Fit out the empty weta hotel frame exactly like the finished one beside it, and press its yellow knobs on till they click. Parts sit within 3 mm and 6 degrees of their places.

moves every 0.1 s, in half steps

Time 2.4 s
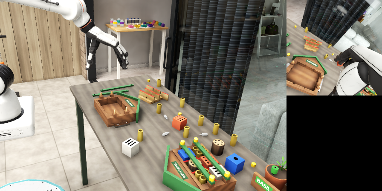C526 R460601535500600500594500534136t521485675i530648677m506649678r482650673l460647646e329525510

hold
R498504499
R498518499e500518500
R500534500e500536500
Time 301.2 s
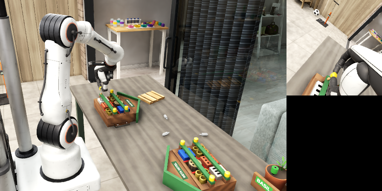C526 R449654578500600500456500590003t525549654i526582656m509564589r486561579l469559572e433546464

Rt501506498i501493497
Rt501505498i501494497
Rt501504499i501495498
hold
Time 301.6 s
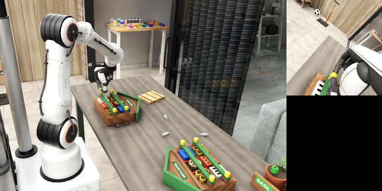C526 R449654578500600500456500590004t525548654i526582657m509564589r485561579l469559572e433546464

R501506496
R502514494
R501516496
R501512498
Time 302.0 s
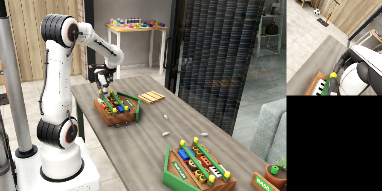C526 R449657577500600500456500590004t525548655i526583657m509564589r485561579l469559572e433546465

R501510498
R500510497
R500506497
hold
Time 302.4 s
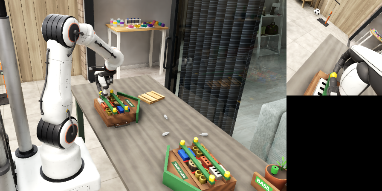C526 R449659577500600500456500590004t525548655i526582657m509564589r485561579l469559572e434547466

hold
Rt500504498i500496498
Rt500501499i500499499
Rt500499500i500501500
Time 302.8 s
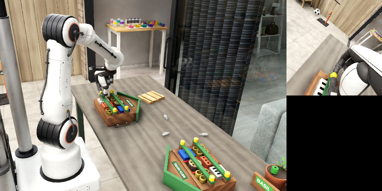C526 R449659577500600500456500590004t525548654i525583657m509564589r485561579l469559572e434547466

Rt500499500i500501500
Rt500498500i500502500
Rt500497500i500502500
Rt500494500i499507500m500499503r500499502l500499502
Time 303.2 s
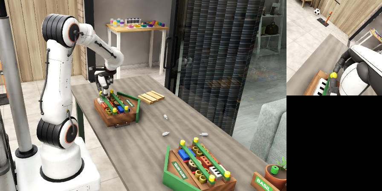C526 R449659577500600500456500590008t525546654i525585657m509564589r485561579l469559572e434547466

Rt500496500m500499508
Rt500498500m500499508r500497509l501497507
Ri500501500m500500509r500498506l501499504
Rm500499508l501498508
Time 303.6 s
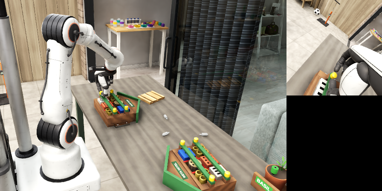C526 R449659577500600500456500590014t525542654i524591657m509563598r486558587l469557578e434547466

R500488497m500498506r501498505
R500476497m500500503l501499505
R500470500m500500502r500499504
R499476502r500501502l501500502
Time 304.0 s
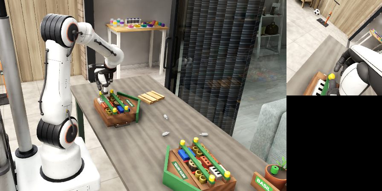C526 R449655577500600500456499590013t525542654i525591657m509562604r486556591l470555584e433546464

R500488500r500501502
Rr500501502
hold
hold
Rt500505500i501495500
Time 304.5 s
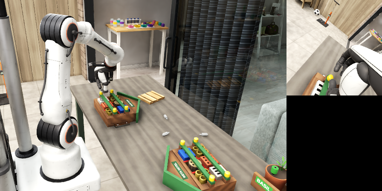C526 R449654578500600500456500590013t525542654i525591657m509561605r486557594l470555585e433546464

hold
Ri500495500
Rt500502500i500495500
Rt500502500i500495500
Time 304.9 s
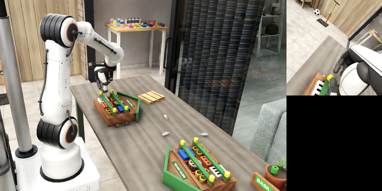C526 R449654578500600500456500590005t525547655i525585657m509561605r486557594l470555585e433546464

Rt500502500i501494500
Rt500503500i501494500
Rt500504500i501494500
Rt499504500i500494500
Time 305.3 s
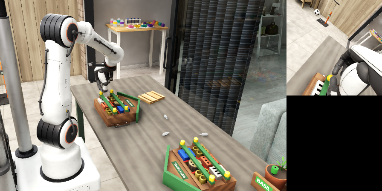C526 R449654578500600500456500590000t525551655i527577657m509561605r486557594l470555585e433546464

Rt500504500
Rt500504500
Rt500504500
R498502499t500504500
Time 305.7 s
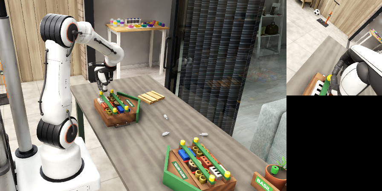C526 R449654578500600500456500590000t524555655i526575658m509561605r486557594l470555585e433546464

R498508499t500505500
R500514497498500499500t501502499i501496498r500500499l500500499
R501520498t500502498i501495497m500500495r500500496l501500496
R502526497t500502498i501494497
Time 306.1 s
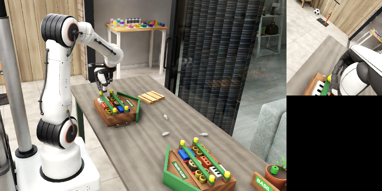C526 R449656578500600500456500590000t524558653i527575656m509562602r486557591l470555583e433546465

R502534494500500500500r500500496l501500496
R503536492m500500498r499501497l500501498
hold
hold
R502520491
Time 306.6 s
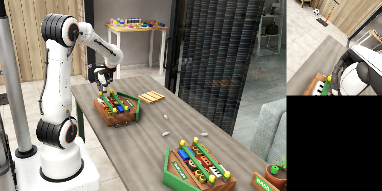C526 R449656579500600500456500590000t524557651i527574654m509562599r486558588l470557580e433546466

R502506491t500498502i500500501m500500501r500500501l500500501
R502496491t500491503i499509502m500500503r500500503l500500502
R503490492t500486502i498515501r500499504l501498504
R502488494t500486502i498515501m499500503r500500503l501499504
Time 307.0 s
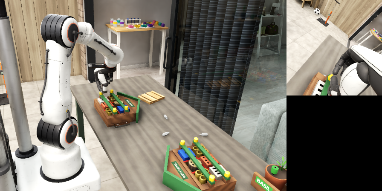C526 R449655578500600500456500590001t524550654i526583656m509562602r486557591l470556582e433546464

R501490498i499508500m499500503r500500503
Rt500497500m500500503
R500500497
R498510496t500501500
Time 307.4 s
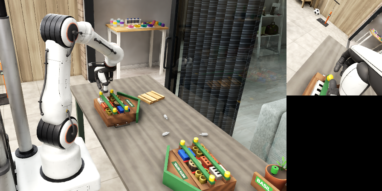C526 R449655578500600500456500590013t524542654i525591657m509561605r486557593l470555585e433546464

R498516496
R500520497
R500518497
R500512497
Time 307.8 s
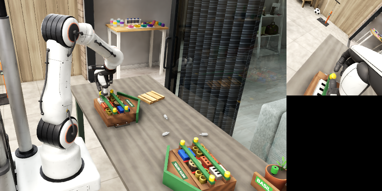C526 R449659577500600500456500590012t524543655i525591657m509561605r486557593l470555585e433546466

R500502497
R500498497
hold
Rt500502500i500497500
Rt500505500i500495500
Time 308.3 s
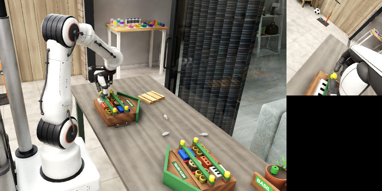C526 R448659577500600500456500590012t524543655i525591657m509561605r486557593l470555585e433546466

Ri500495500
Ri500495500
Rt500497500i501495500
Ri501495500
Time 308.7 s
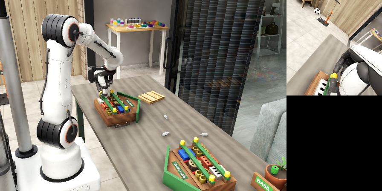C526 R448659577500600500456500590006t524546655i525584657m509561605r486557593l470555585e433546466

Ri501495500
Rt500502499i500499499
Rt500503499i500499499m500500498r500500498l500500498
Rm500500497r500500497l500500497
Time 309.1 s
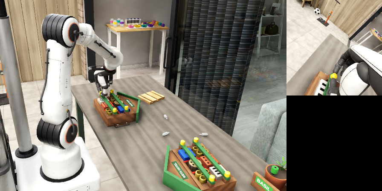C526 R448659577500600500456500590006t524545654i526582657m509562605r486557593l470556584e433546466

Rt500503500i500498499m500500496r500501496l500501497
Rm500500497l501501498
hold
R500496497m500500499r500500499l501500499
R501492498
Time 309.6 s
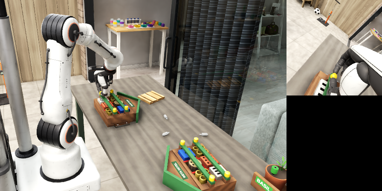C526 R448659577500600500456500590004t524546655i526582657m509562600r486558589l470557581e433546466

R501490498
R501490498
R500492497
hold
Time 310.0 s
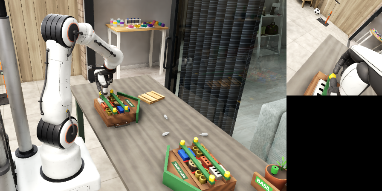C526 R449657577500600500456500590003t524547655i526582656m509562600r486558589l470556581e433546465

hold
Ri500498500
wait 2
R500498497i500499500
R500496497i500500499
R500486497t500499500i500501500
R500472497t500497500i500502500
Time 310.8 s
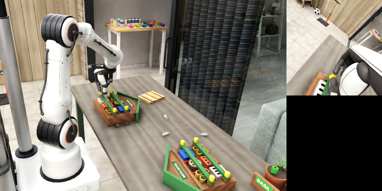C526 R448656577500600500456500590003t524548654i526582656m509562600r486558589l470556581e433546464

R501452496t500494500i499507500m500500502r500500502l500500501
R499436492t499490501i498512500m500500503r500500503l500500502
R497424488t499486503i498516500m500500503l500500502
R496422485t496485511i497517508m499500503r500500503l500500502
